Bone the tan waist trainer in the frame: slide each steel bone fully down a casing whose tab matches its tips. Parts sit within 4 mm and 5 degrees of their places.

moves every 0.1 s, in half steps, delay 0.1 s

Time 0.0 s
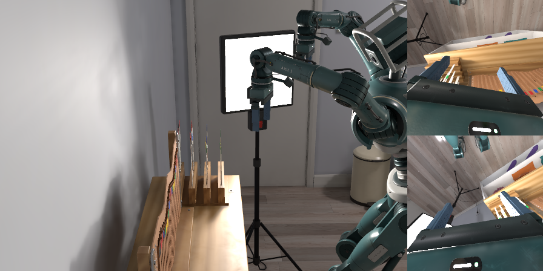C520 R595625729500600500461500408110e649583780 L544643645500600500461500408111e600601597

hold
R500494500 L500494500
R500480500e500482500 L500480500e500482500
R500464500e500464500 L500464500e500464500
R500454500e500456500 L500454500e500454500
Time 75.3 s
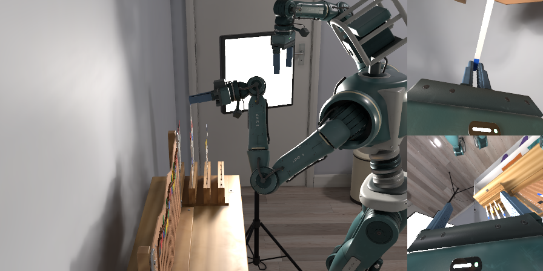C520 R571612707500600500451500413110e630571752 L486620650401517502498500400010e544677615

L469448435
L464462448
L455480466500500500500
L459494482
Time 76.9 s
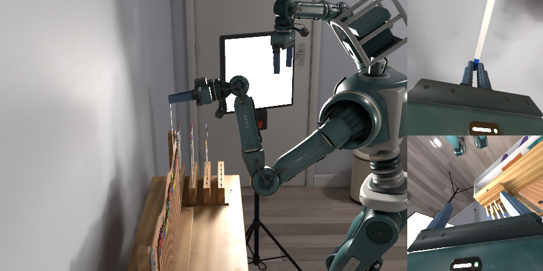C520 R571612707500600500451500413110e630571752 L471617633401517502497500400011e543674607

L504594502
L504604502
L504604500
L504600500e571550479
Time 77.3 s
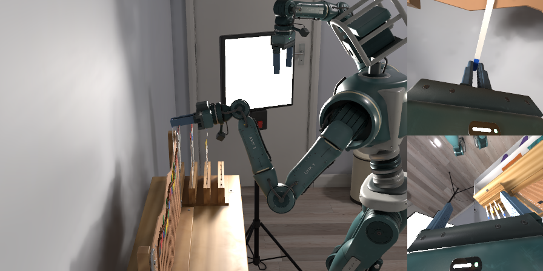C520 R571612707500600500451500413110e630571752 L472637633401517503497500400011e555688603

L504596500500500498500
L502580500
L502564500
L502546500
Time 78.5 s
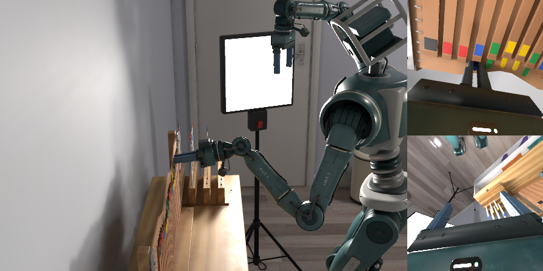C520 R571612707500600500451500413110e630571752 L473666633402517503497500400011e577702600

hold
L502502500500500500510
L514498499
L530492499
L546480504
L554470512
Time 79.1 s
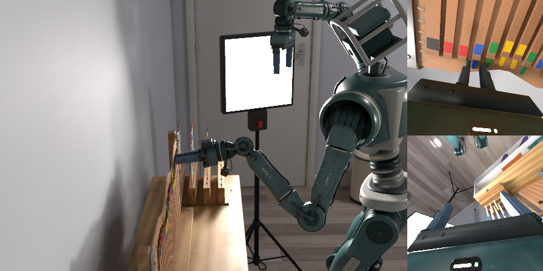C520 R571612707500600500451500413110e630571752 L476665633402517503497500400021e579702599

L549448530
L540428546e448488538
L534418557
L529418563
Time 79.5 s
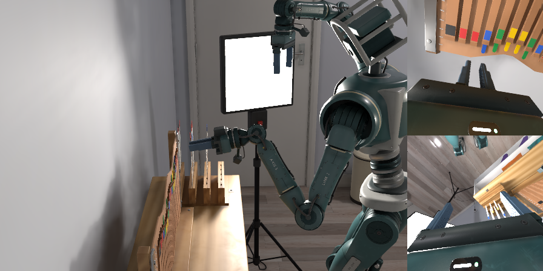C520 R571612707500600500451500413110e630571752 L487655639402517503497500400021e576702604

L529418569
L529424573
L533436581
L536450590
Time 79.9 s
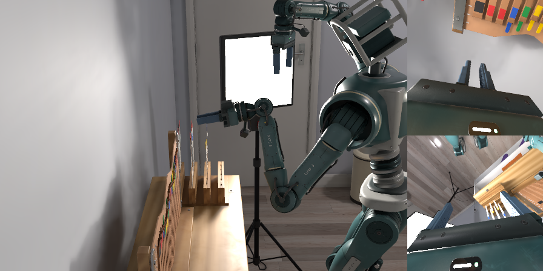C520 R571612707500600500451500413110e630571752 L493637654401517502497500400021e560695621

L538478594
L536504598e505488562
L530534595500500500500e520504541
L522556589e533518525
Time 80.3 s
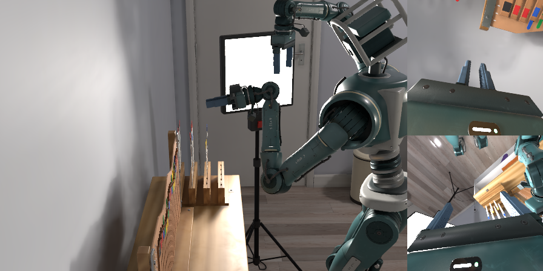C520 R571612707500600500451500413110e630571752 L501632674401517502498500400021e556689638

L515574581500500500500e539528514
L511582573e538528504
L509588566
L507592562
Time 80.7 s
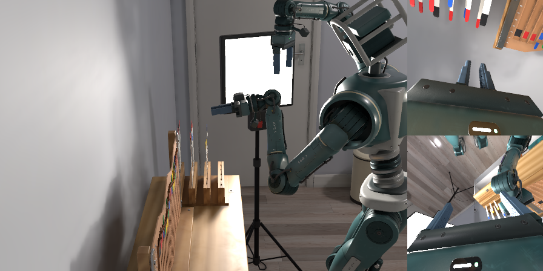C520 R571612707500600500451500413110e630571752 L505646692401517502498500400021e564693642

L508594556
L506596554500500500500
L506596552e524512503
L504592550e518508505
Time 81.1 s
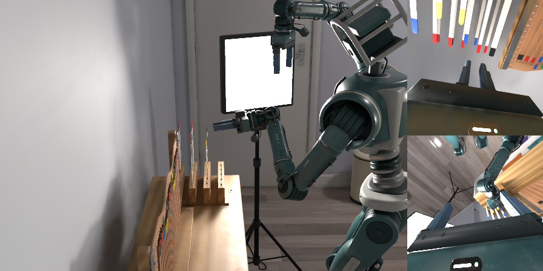C520 R571612707500600500451500413110e630571752 L507666704401517502498500400021e572698642

L498578542e514504509
L491560534
L473536519
L460516508
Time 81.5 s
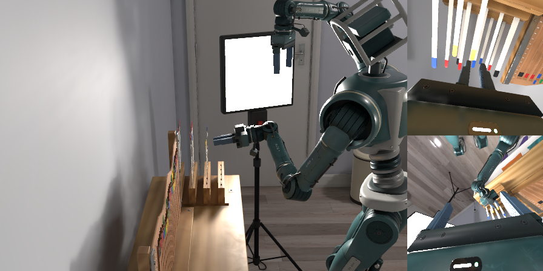C520 R571612707500600500451500413110e630571752 L506684714401517502498500400021e575699644

L462504502
L474500501
L488498499
hold
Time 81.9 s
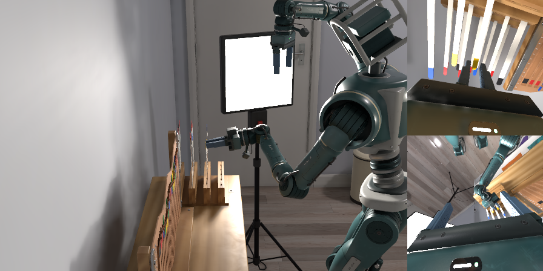C520 R571612707500600500451500413110e630571752 L499686715401517502498500400021e572698645

hold
L500500500500500500479
hold
hold
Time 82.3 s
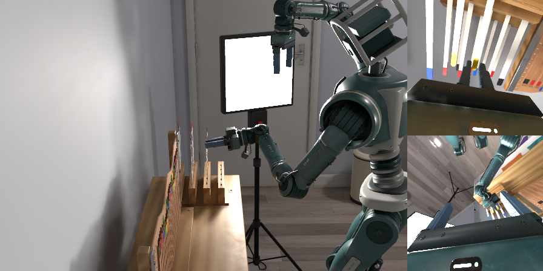C520 R571612707500600500451500413110e630571752 L498686715401517502498500400014e572697645

L500500500
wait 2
L500494500
L500480500
L500454500
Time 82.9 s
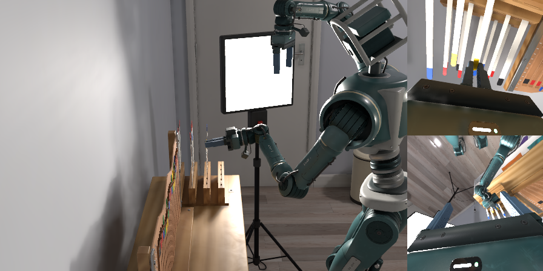C520 R571612707500600500451500413110e630571752 L498685715401517502498500400010e572697645

L500426500
L500408500e475474525
L500400500
L500406490
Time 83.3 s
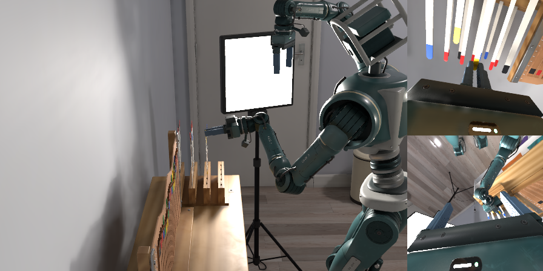C520 R571612707500600500451500413110e630571752 L498671715401517502498500400010e569694648

L499426474
L496450450
L495472424
L494488404e489522431
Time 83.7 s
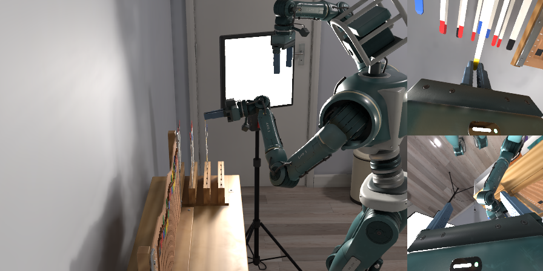C520 R571612707500600500451500413110e630571752 L498655709401517502498500400010e565691650

L494496396e491524420
L490500394
L488500393
L482500393
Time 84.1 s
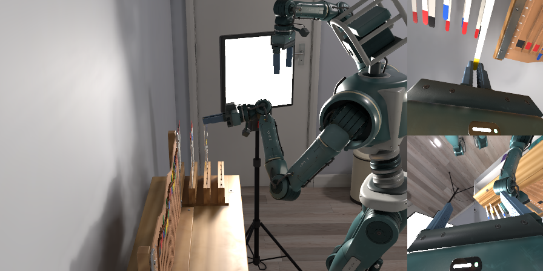C520 R571612707500600500451500413110e630571752 L497653687401517502498500400010e564696634

L476500395e502506410
L472500395e502500408
L470500395e508498408
L470500399e514494412
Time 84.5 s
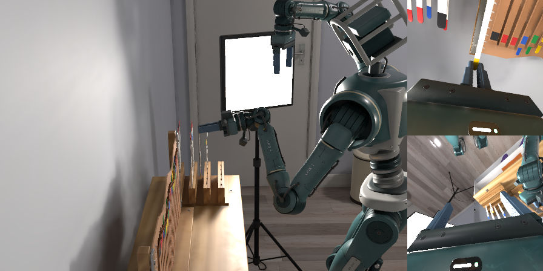C520 R571612707500600500451499413110e630571752 L492653664401517502498500400010e565697614

L470496397
L474490397
L478482397
L482474399
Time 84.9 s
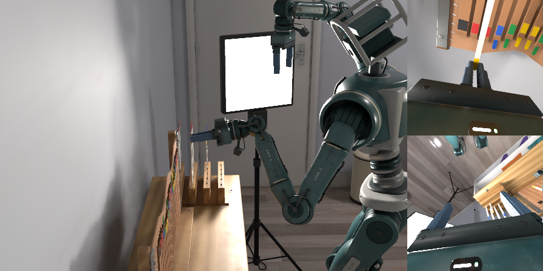C520 R571612707500600500451499413110e630571752 L486652642401517502498500400010e568695595

L486466399
L490464400e517470435
L490464398
L490462398
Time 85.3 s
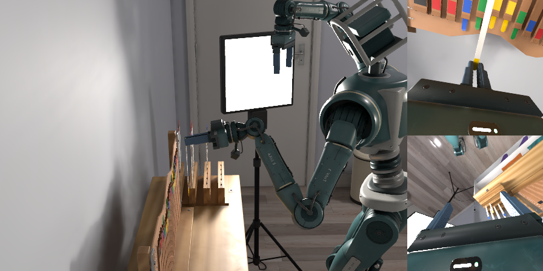C520 R571612707500600500451499413110e630571752 L483645620402517502498500400010e572690580

L492462400
L492464400
L492464400
L492462400500500500500
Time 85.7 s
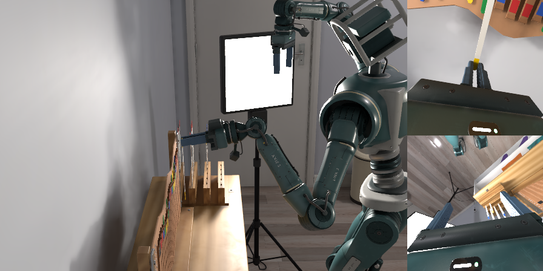C520 R571612707500600500451499413110e630571752 L481637598402517502498500400010e576685571

L492462400
L490464400
L490464400
L488466407
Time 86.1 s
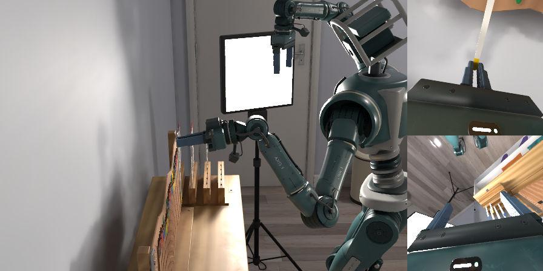C520 R571612707500600500451500413110e630571752 L479629576402517502498500400010e577680566

L485472419
L478480441
L466490463
L461498480
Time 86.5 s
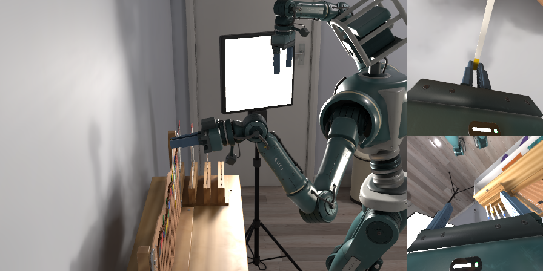C520 R571612707500600500451500413110e630571752 L475623558402517502498500400010e574674563

L470502491
L484502497
L494500500
hold
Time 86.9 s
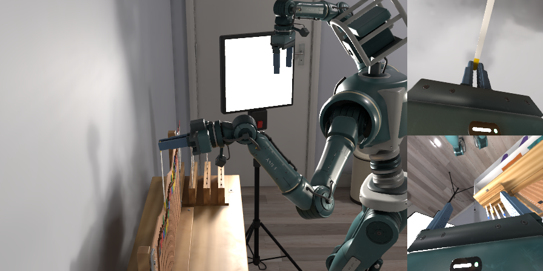C520 R571612707500600500451500413110e630571752 L469623556402518502498500400010e572670562

hold
L500508500500500502509
L500518500
L498524500
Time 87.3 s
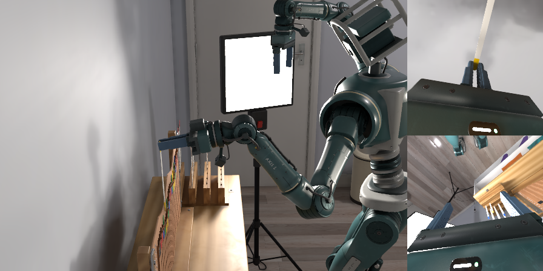C520 R571612707500600500451500413110e630571752 L469624556402518502498500400011e572670562

L500528500
L502540502500502500509
L502556502
L504578500e533544517
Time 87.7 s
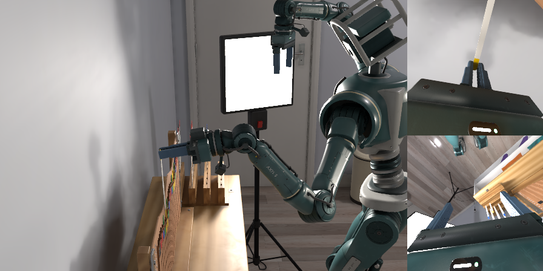C520 R571612707500600500451500413110e630571752 L469630556401517502498500400011e574675564

L506596500
L506602500
L504596500500500498500
L502584500
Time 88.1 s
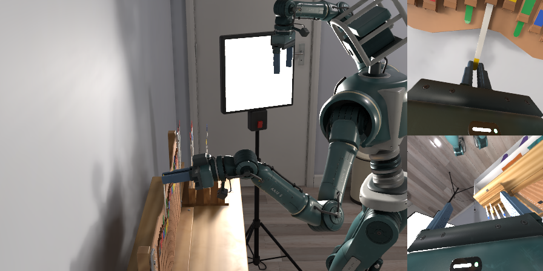C520 R571612707500600500451500413110e630571752 L470649556401517503497500400011e582686569

L500568500
L500548500
L500534500
L500526500
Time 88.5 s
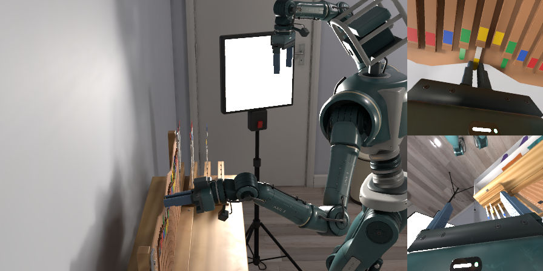C520 R571612707500600500451500413110e630571752 L470664556402518502497500400011e587691573

L500532500
L498532500
L498528500
hold
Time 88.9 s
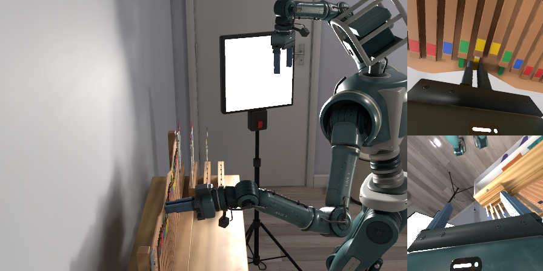C520 R571612707500600500451500413110e630571752 L471669556401517503497500400011e589693574

hold
hold
hold
L512498499500500500510
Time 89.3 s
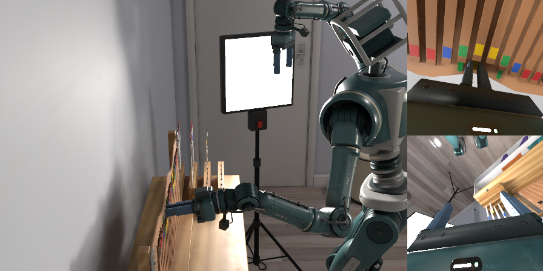C520 R571612707500600500451500413110e630571752 L471671556402518502497500400011e589693575

L528494499
L544486504
L549476514
L540464538
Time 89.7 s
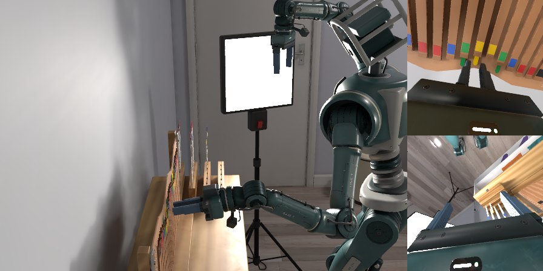C520 R571612707500600500451500413110e630571752 L478669556402518502497500400021e593695575

L523452563
L511442581
L504440590
L502438592
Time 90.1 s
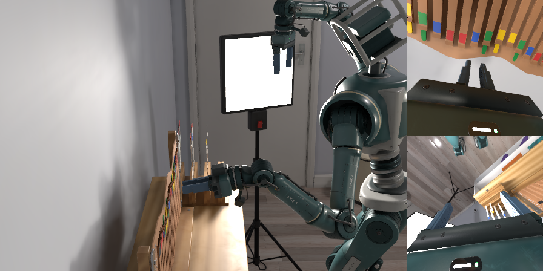C520 R571612707500600500451500413110e630571752 L482658571402518502498500400021e594697577

L502440594
L502442596500500500500
L502444598e435486519
L502450598
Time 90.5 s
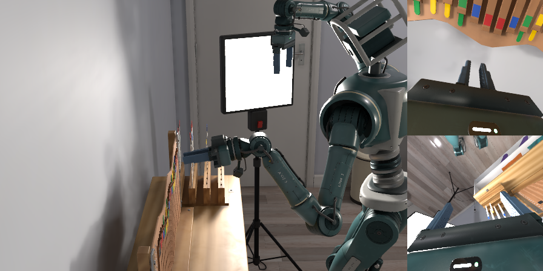C520 R571612707500600500451500413110e630571752 L483645591402518502498500400021e583695580

L504454600
L504460604
L502466604
L503472608
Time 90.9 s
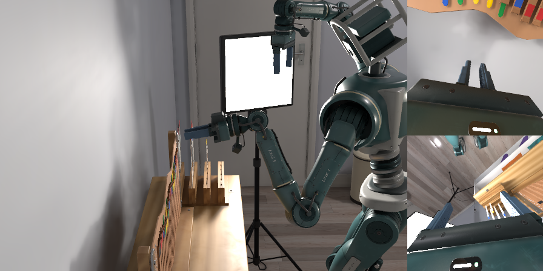C520 R571612707500600500451500413110e630571752 L483636614402518502498500400021e568691585

L505480610
L513490611
L524500607
L534510605
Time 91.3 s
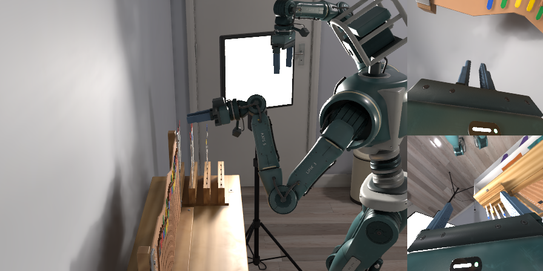C520 R571612707500600500451500413110e630571752 L486632637402517502498500400021e555686596

L540518604500500500500
L544526600
L544534596
L542542594
